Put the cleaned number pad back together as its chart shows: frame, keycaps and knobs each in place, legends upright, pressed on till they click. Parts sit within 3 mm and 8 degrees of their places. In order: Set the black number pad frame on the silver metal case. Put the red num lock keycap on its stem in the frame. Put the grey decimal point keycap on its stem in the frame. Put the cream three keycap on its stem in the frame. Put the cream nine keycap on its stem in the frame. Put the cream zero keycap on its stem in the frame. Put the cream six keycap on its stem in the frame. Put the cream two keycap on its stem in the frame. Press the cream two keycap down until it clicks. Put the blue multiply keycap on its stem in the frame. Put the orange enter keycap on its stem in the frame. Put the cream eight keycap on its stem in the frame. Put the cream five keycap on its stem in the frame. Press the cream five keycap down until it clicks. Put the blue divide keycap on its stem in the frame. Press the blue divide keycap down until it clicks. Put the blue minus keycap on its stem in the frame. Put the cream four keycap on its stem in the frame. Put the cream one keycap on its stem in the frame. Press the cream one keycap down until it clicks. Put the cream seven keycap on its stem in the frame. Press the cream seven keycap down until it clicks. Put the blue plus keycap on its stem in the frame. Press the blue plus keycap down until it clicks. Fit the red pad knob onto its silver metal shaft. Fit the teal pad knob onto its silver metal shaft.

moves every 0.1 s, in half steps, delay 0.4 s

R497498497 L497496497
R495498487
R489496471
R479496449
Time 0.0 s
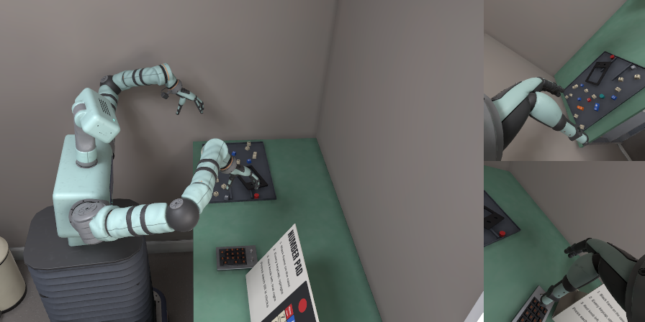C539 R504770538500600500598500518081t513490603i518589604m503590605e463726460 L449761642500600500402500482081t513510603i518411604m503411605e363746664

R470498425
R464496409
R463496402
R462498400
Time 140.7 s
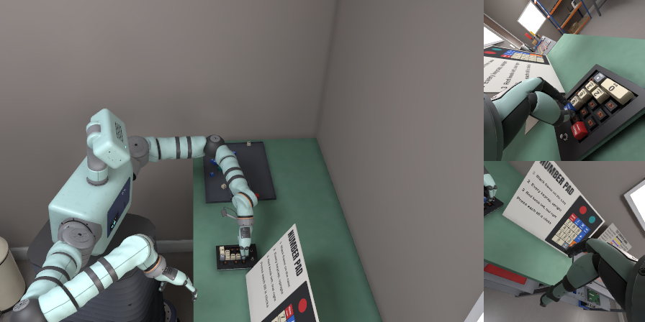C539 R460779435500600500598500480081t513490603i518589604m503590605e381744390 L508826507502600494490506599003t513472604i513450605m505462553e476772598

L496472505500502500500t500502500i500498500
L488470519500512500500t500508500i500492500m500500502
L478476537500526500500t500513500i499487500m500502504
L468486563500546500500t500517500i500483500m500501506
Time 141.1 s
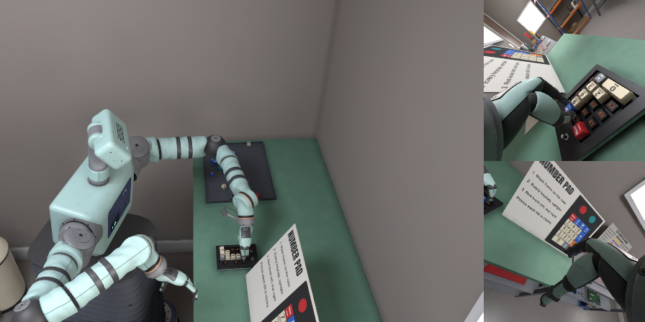C539 R460779434500600500598500480081t513490603i518589604m503590605e381744390 L508826507501600494489506599007t513474604i513447606m505462553e477771598

L459490586500564500500t500513500m500500505
L453494597501574503500m500500505
L454496603501580503500
L456498603501580503500
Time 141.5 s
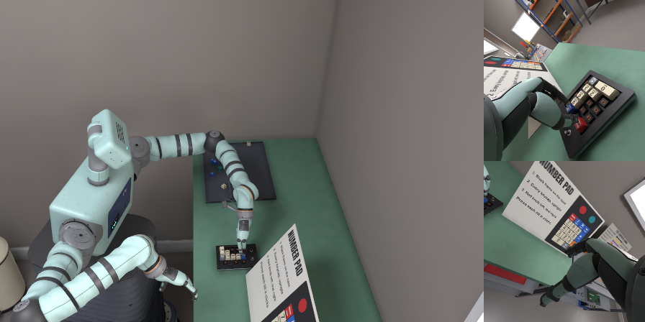C539 R460779434500600500598500480081t513490603i518589604m503590605e381744390 L505821513501600494504506600020t513483604i513438606m505463556e475769602

L457498604501580503500m500500501
L461498605502580501500
L463498606502580501500
L468498605503582503500
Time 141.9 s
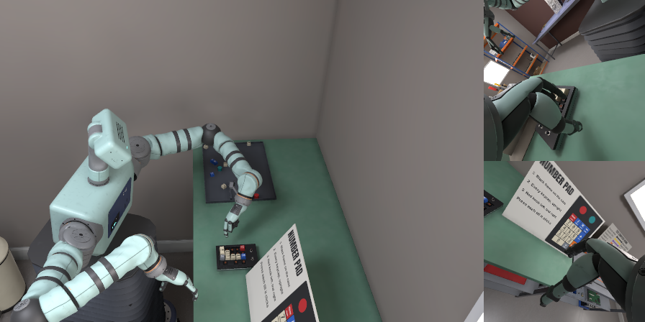C539 R460779435500600500598500480081t513490603i518589604m503590605e381744390 L495820535498600495557505582035t513493604i513428606m505464561e471768612

L470498606503582503500
L473496607504580501500
L475498607504580501500
L477498608504580501500
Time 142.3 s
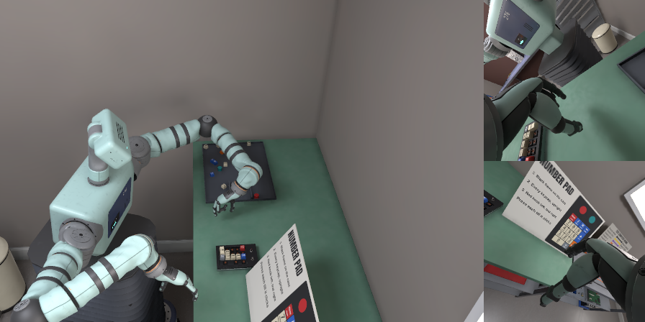C539 R460779435500600500598500480081t513490603i518589604m503590605e381744390 L487820558496600497594505534035t513494604i513428606m505464562e467762619

L482496607504580501500
L485496609503580499500
L487498609503580499500
L489498610504580501500
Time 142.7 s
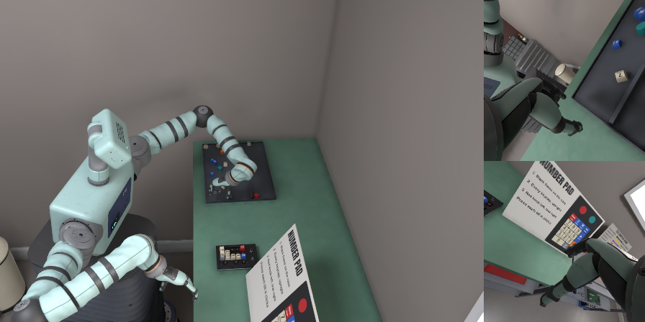C539 R460779435500600500598500480081t513490603i518589604m503590605e381744390 L482820581495600500597505474035t513494604i513428606m505464562e463754623

L493498611504580501500
L497496610503580499500
L499496611503580499500
L501498611503580499500
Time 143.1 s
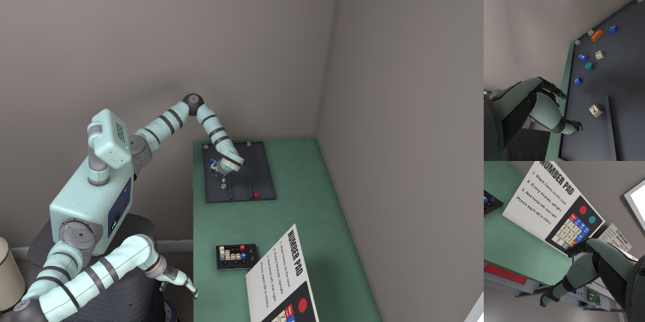C539 R460779435500600500598500480081t513490603i518589604m503590605e381744390 L479820605497600503564504424035t513494604i513428606m505464562e453745632

L504500610503580499500
L509498614503580497500e374512528
L509496612503578497500
L511498602501570496500
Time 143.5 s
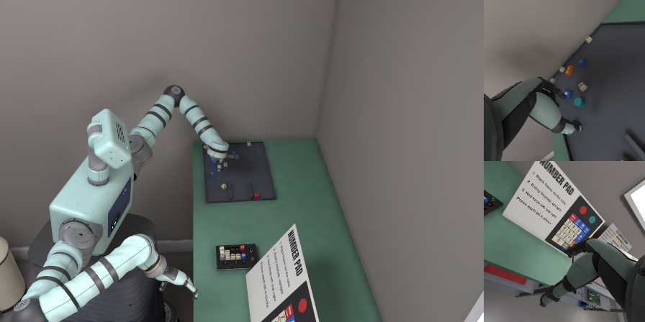C539 R460779435500600500598500480081t513490603i518589604m503590605e381744390 L479820630499600504509504400035t513494604i513428606m505464562e432744644

L512500590501562496500e444500497
L508500567501546496500
L505498544501530496500
L502496521501516498500
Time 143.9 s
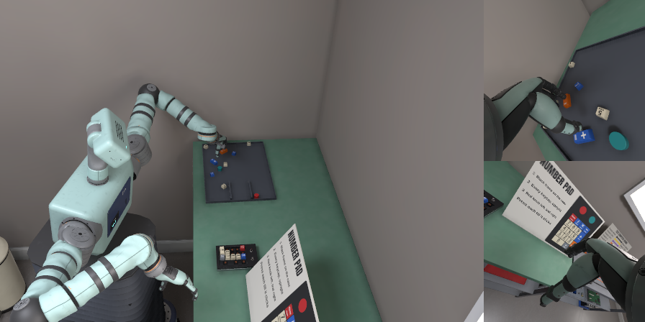C539 R460779435500600500598500480081t513490603i518589604m503590605e381743390 L481821654502600504452504413035t513494604i513428606m505464562e405747651

hold
L497496501
hold
L498500499t500497500i499502500
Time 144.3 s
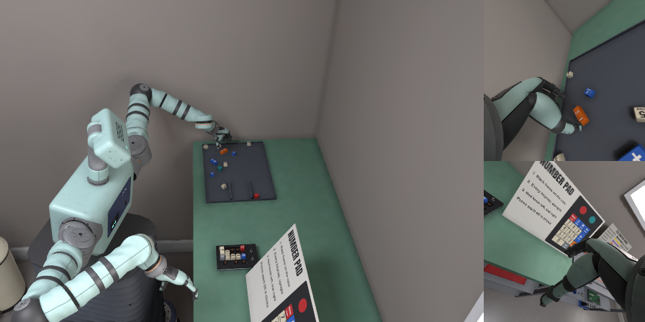C539 R460779435500600500598500480081t513490603i518589604m503590605e381744390 L484821667504600503428505431035t513494604i513428606m505464562e397747651

L499518497t500495500i499504500
L499536497503498499500t500495500
L498534499t500495500i500504500
L496526499t500496500i500505500
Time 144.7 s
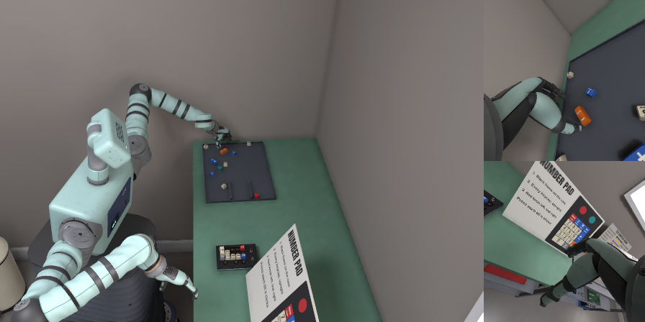C539 R460779435500600500598500480081t513490603i518589604m503590605e381744390 L484821667504600503427505432035t513494604i513428606m505464562e397747651

L496514499t500496500i500505500
L498504499t500496500i500505500
Lt500496500i501506500
Lt499496500i500506500
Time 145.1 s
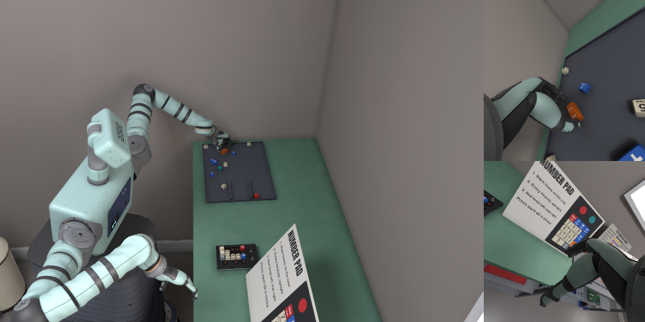C539 R460779435500600500598500480081t513490603i518589604m503590605e381744390 L484828667505600505427506431027t513488604i512432606m505464562e400747651

Lt500499500i500504500
Lt500497500i500505499
Lt501492499i501508498m500500498
Li501508498m500500497
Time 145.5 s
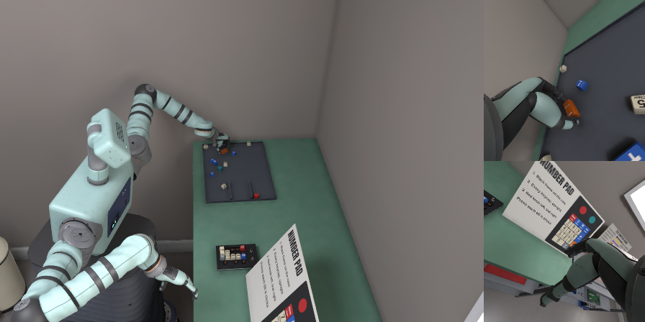C539 R460779435500600500598500480081t513490603i518589604m503590605e381744390 L484830667505600504428507431021t513484604i513438606m505464562e402747651

Lt501490498i501509498
Lm500500497
Lm500500497
hold
L499496497m500500497
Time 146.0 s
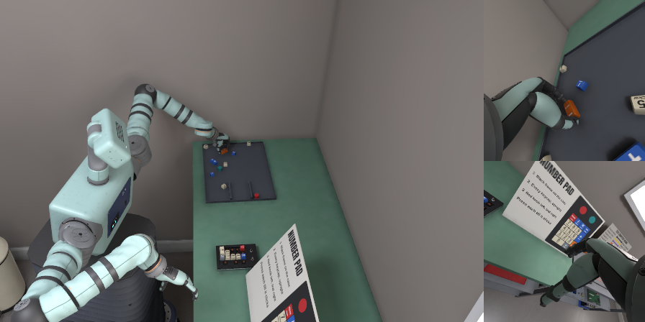C539 R460779435500600500598500480081t513490603i518589604m503590605e381744390 L484830667505600504428507431020t513484605i513440605m505464560e402747651

hold
hold
Lm500500498
hold
hold
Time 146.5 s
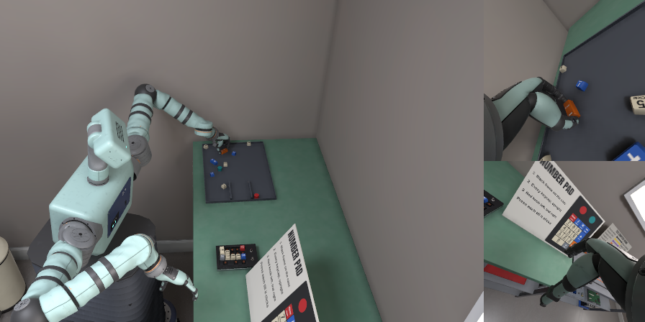C539 R460779435500600500598500480081t513490603i518589604m503590605e381744390 L484830667505600505428507431019t513484604i513440605m505464556e402747651

L498488499
L498480499m500499499
L496474499
L497472495
L504480480500502500500
L509490459500504500500
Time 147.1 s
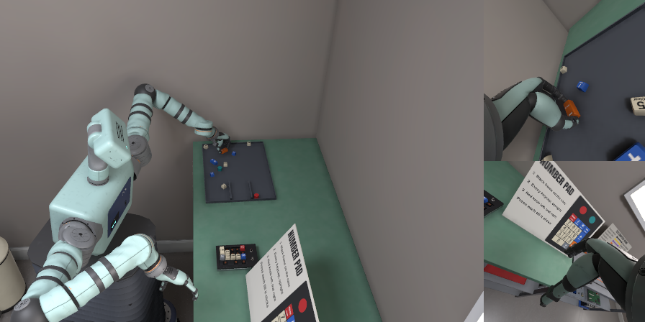C539 R460779435500600500598500480081t513490603i518589604m503590605e381744390 L484829667505600505427507431019t513484604i513440605m505464554e401747651

L516494428500508500500
L522496402500512500500
L524498388500512500500
L522496381498512499500
